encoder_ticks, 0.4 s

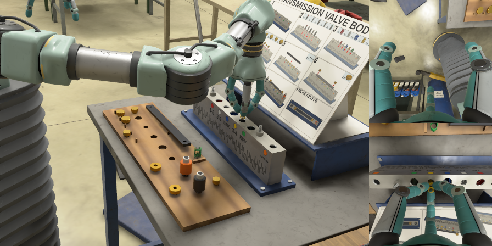R joints 79 63 -65 75 -146 129 111, 507 -517 135, 0 0 -100, 85 53 0, 9, tips 0 -11 146, 12 6 146, -11 7 146. L joints 113 30 -87 105 -109 121 -54, 439 109 281, 0 0 -100, 0 -100 0, 142, tips 0 82 147, 71 -41 147, -71 -41 147. Torso joints 377. Base. Camera -411 -1007 644, 71 52 -48, 61 -79 4
2944,2765,1306,2897,391,3514,3310,9,0,-11,146,12,6,146,-11,7,146,3328,2387,1053,3244,807,3425,1432,142,0,82,147,71,-41,147,-71,-41,147,377,0,0,2048

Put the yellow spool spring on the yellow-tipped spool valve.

2928,2764,1314,2895,396,3497,3318,0,0,-4,142,4,2,142,-2,2,142,3328,2387,1053,3244,807,3425,1432,142,0,82,147,71,-41,147,-71,-41,147,377,0,0,2048
